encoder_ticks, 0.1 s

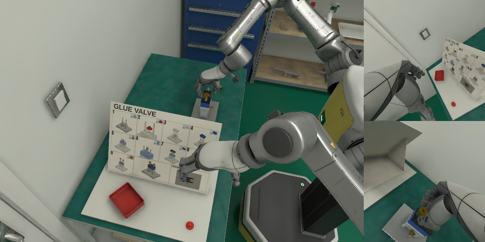R joints 114 57 -108 108 -105 51 -102, 607 -112 158, 0 1 -100, 100 10 0, 22, tips 15 31 134, 26 69 135, 7 70 136, -11 46 61. L joints 127 104 -94 120 99 -78 42, 527 421 414, 0 0 -100, -100 0 0, 104, tips 9 10 133, 25 -112 135, 7 -113 135, -11 -113 131. Torso joints 642. Base. Camera 537 729 963, 13 -63 -77, -97 -23 2
3346,2701,816,3282,853,2632,885,22,15,31,134,26,69,135,7,70,136,-11,46,61,3492,3227,981,3408,3174,1158,2527,104,9,10,133,25,-112,135,7,-113,135,-11,-113,131,642,0,0,2048

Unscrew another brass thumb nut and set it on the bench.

3374,2608,811,3244,882,2830,1184,32,14,27,134,26,76,135,7,75,135,-11,44,66,3492,3227,980,3408,3175,1159,2528,104,9,10,133,25,-112,135,7,-113,135,-11,-113,131,642,0,0,2048
